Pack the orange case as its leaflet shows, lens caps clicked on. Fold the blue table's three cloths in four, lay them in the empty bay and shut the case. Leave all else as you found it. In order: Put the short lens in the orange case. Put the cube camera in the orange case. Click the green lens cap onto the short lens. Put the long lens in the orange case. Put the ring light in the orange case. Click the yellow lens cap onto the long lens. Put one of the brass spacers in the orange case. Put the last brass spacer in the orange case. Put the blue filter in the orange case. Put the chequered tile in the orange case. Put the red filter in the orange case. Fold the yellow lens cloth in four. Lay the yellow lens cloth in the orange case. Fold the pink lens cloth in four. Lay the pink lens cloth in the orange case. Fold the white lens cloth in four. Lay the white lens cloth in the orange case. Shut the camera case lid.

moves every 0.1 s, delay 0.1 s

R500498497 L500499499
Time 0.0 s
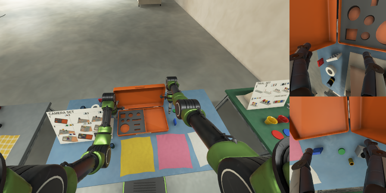C552 R548704388500600500498500600126t500425646i512574647m488574647e549618324 L437704376499588548502548412126t500575645i512426647m488426647e439651278 E498552

L502498494501500500500
L505496486503500500500
L510493472506500500500
L514489460509500500500
L515487450511500500500
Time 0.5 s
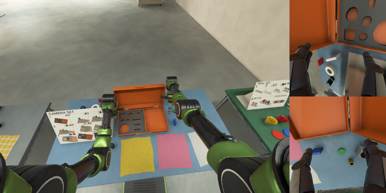C552 R548704387500600500498500600126t500425646i512574647m488574647e549618323 L438703372499587550502550413126t500575645i512426647m488426647e439653273 E498552

L512486444512500500500
L507486442513500500500
L501486441513500501500
L497487441513500501500
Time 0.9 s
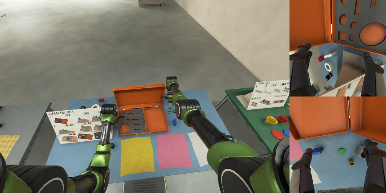C552 R548704387500600500498500600126t500425646i512574647m488574647e549618324 L442698355499579561502561421126t500575645i512426647m488426647e439657246 E498552

L494487441512500501500
L492488441512500500500
L490487441512500500500
L486488443512500500500
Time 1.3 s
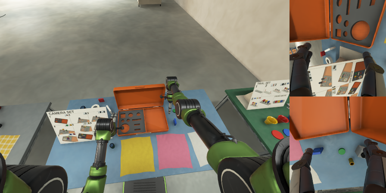C553 R550708382500600500497500600126t500425646i512574647m488574647e551622319 L442699331498570571502571430126t500575645i512426647m488426647e442659215 E498552

L480488445512500500500
L472489451511501499500
L473492463509501499500
L480495478
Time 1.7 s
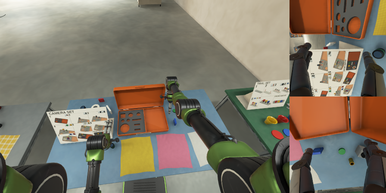C553 R550708382500600500497500600126t500425646i512574647m488574647e551622319 L436696317499562578502578438126t500575645i512426647m488426647e447652198 E498552

hold
hold
hold
hold
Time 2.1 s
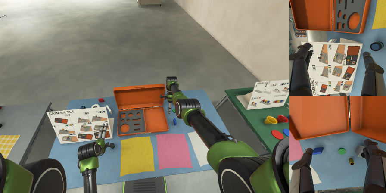C552 R557702389500600500497500600126t500425646i512574647m488574647e558615326 L439688317499558581502581442126t500575645i512426647m488426647e464643199 E498552

R500499498 L500499498
hold
hold
hold
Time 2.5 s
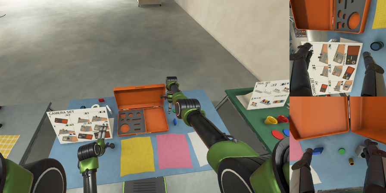C553 R550708382500600500497500600126t500425646i512574647m488574647e551622319 L431694311499558581502581442126t500575645i512426647m488426647e456649193 E498552

hold
hold
L500499498
hold
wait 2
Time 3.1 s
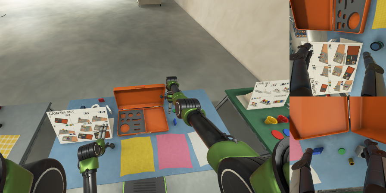C553 R550708382500600500497500600126t500425646i512574647m488574647e551621319 L431694311499558581502581442126t500575645i512426647m488426647e455649193 E498552

hold
L499500499 E501510
E504532
E506557
E507567
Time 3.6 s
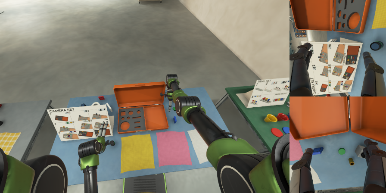C554 R550708383500600500497500600126t500425646i512574647m488574647e551621319 L431694311500558581502581442126t500575645i512426647m488426647e456648193 E498554

E506554
hold
hold
hold
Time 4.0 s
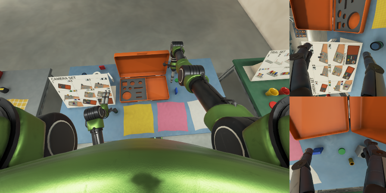C567 R553697393500600500499500600126t500425646i512574647m488574647e553610330 L433683325501558581501581442126t500575645i512426647m488426647e455638206 E500568

hold
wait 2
R507503499503503500500
R516507500505507500500
R527511500508512500500
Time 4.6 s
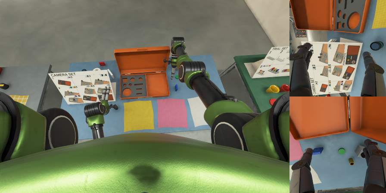C569 R559701389500600501502499600126t500425646i512574647m488574647e558616324 L437687321502558581500581442126t500575645i512426647m488426647e458641202 E500569

R534512500510516500500
R532509501510520500500
R526506503509522499500
R519502505507524498500
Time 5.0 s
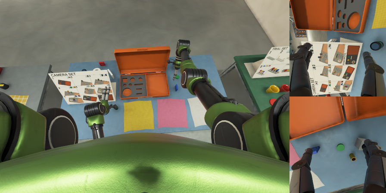C568 R563701395501600509515491598126t500425646i512574647m488574647e559618324 L433683325502558581501581442126t500575645i512426647m488426647e455637207 E500569

R515501506506524498500
R514499506505525498500
R513499505505525498500
R513498504504525499500
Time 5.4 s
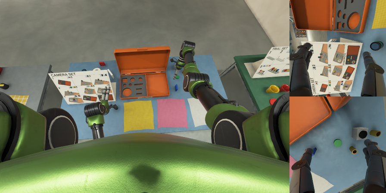C569 R573706392506599515540484590126t500425646i512574647m488574647e565625316 L437687321502558581500581442126t500575645i512426647m488426647e458642202 E500569

R513498503504524500500
R512498502503524500500
R511498501503525500500
R510498500502525501500
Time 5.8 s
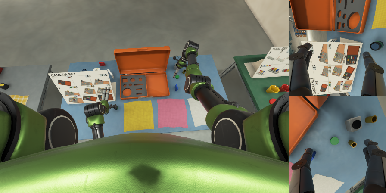C569 R578705393511598517562480576126t500425646i512574647m488574647e568626314 L437687321502558581500581442126t500575645i512426647m488426647e458641202 E500569

R510497500502525502500
R510496499501525502500
R509496499501525503500
R508496498500525503500
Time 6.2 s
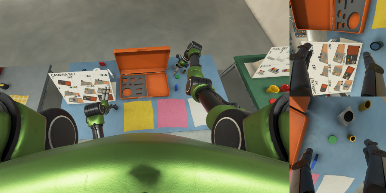C569 R581705393515598515582480553126t500425646i512574647m488574647e570629311 L437687321502558581500581442126t500575645i512426647m488426647e458641202 E500569

R508496497500525504500
R507495497499524504500
R506495496499524505500
R505495496499524505500
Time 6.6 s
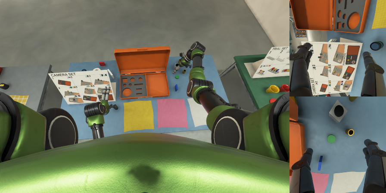C569 R583704393515598511593483532126t500425646i512574647m488574647e571630310 L437687321502558581500581442126t500575645i512426647m488426647e458641202 E500569

R504495496499524506500
R502494496498524507500
R502493496498524507500
R502493495497524508500
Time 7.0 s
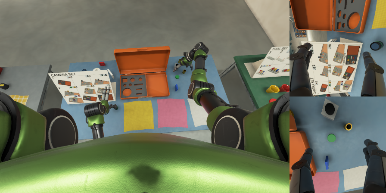C569 R585702392511599506599489507126t500425646i512574647m488574647e573631308 L437687321502558581500581442126t500575645i512426647m488426647e458641202 E500569

R501493495497523508500
R500494496498520507500
R500495497498516506500
R500497497
